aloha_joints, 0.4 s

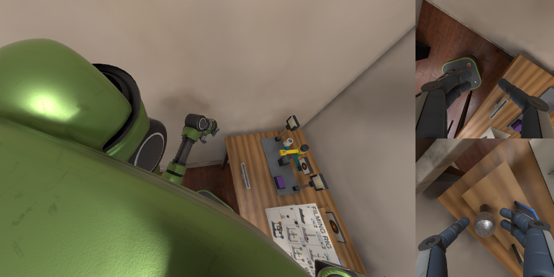R joints 68 21 51 -12 -33 -163, 279 -739 85, 0 -1 -100, -22 98 -1, 54, tips 0 -36 146, 12 35 147, -12 35 146. L joints 14 -17 120 23 -70 143, 404 260 234, 0 0 -100, 93 -37 -1, 46, tips 0 32 145, 12 -31 146, -12 -31 147. Torso joints 825. Base. Camera 82 34 1030, 35 26 -90, 58 -81 0
[0.249, -0.304, 2.099, 0.407, -1.228, 2.492, 0.37, 0.000, 0.032, 0.145, 0.012, -0.031, 0.146, -0.012, -0.031, 0.147, 1.184, 0.362, 0.895, -0.203, -0.569, -2.840, 0.43, 0.000, -0.036, 0.146, 0.012, 0.035, 0.147, -0.012, 0.035, 0.146, 0.825, 0.000, 0.000, 0.000]

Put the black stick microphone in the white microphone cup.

[0.249, -0.304, 2.098, 0.407, -1.228, 2.492, 0.37, 0.000, 0.032, 0.145, 0.012, -0.031, 0.146, -0.012, -0.031, 0.146, 1.184, 0.396, 0.785, -0.232, -0.490, -2.806, 0.43, 0.000, -0.036, 0.146, 0.012, 0.035, 0.147, -0.012, 0.035, 0.146, 0.825, 0.000, 0.000, 0.001]
